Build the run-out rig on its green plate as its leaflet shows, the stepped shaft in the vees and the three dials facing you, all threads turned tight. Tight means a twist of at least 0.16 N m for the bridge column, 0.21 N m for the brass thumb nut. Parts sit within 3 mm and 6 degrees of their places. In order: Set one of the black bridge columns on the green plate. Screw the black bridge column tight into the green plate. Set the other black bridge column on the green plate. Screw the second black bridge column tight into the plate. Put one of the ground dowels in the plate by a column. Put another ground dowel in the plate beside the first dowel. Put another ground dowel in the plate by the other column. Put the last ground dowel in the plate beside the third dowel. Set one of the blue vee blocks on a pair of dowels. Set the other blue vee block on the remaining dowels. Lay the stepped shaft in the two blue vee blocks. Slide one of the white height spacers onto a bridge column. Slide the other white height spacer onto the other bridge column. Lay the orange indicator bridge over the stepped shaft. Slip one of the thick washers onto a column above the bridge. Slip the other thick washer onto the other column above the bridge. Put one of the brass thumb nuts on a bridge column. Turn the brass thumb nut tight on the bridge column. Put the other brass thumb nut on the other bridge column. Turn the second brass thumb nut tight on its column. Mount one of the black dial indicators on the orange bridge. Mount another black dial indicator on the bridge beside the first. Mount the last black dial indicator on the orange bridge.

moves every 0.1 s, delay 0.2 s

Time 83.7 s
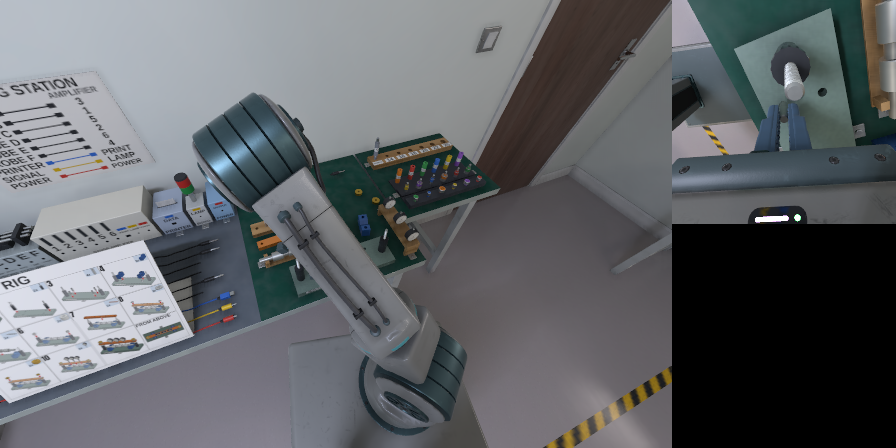C552 R492680344498600499488501599009e485542306 E491552

R500505500
R500505500
R500504500
hold
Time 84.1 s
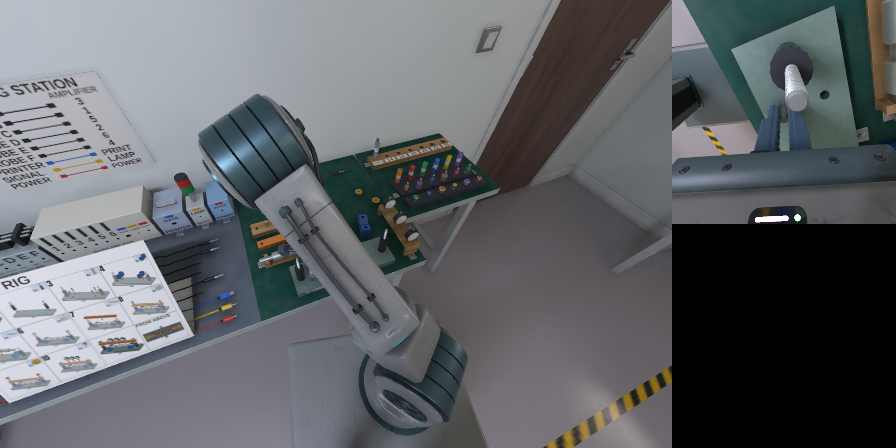C552 R492683344498600499488501599009e485543309 E491552

R500500500
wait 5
R500500500500500500510
R500500500500500500508
hold
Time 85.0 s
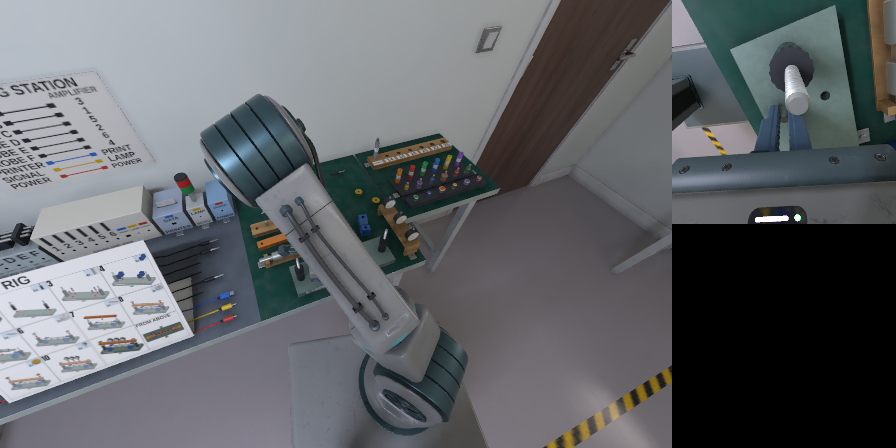C552 R492683344498600499488500599009e485544310 E491552

hold
R500495500
R500483500
R500467500
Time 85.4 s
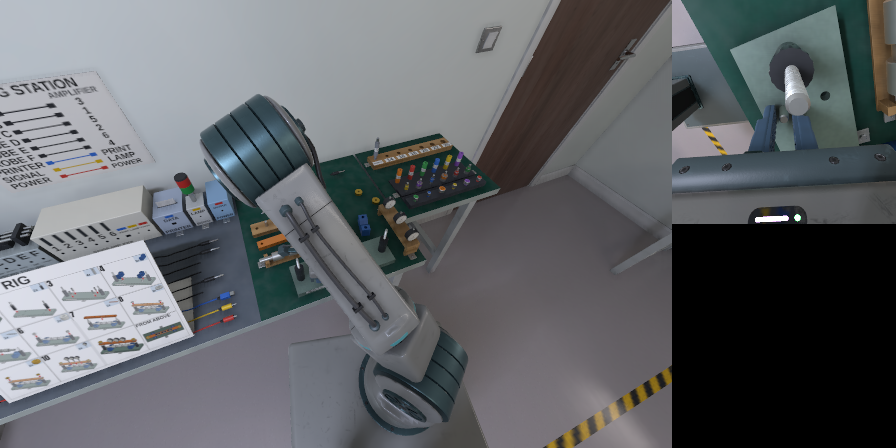C552 R492683344498600499488500599017e485544310 E491552

R500450499
R498442502
R493445508500499500500
R484457518500498499507
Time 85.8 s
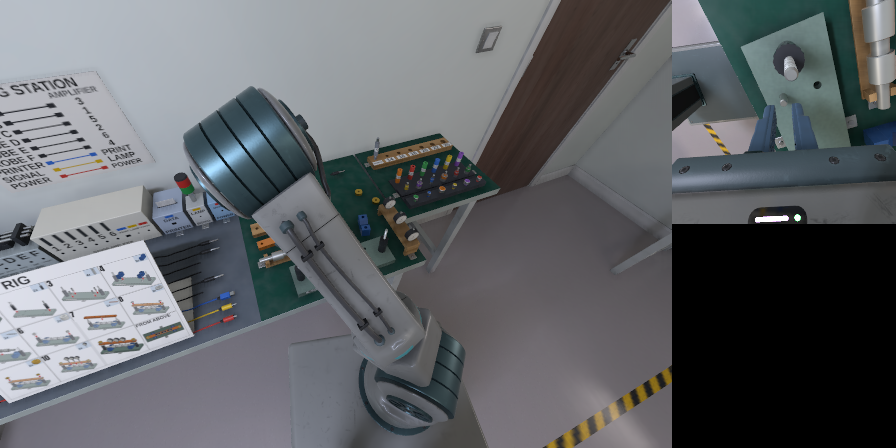C552 R492670344498600499488500599017e488536298 E491552

R471474532500496499500
R461491542500494499500
R456505548500493500500
R454515549500493500500
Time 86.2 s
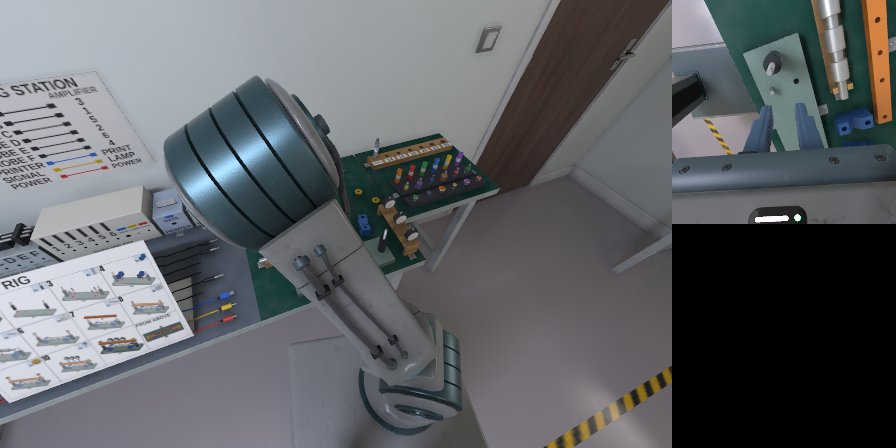C552 R485651351499600500485500599024e490531288 E491552

R454521549500493500500e467542535
R454524549500493501500e471545535
R455525548500493501500
R458526546500493501500
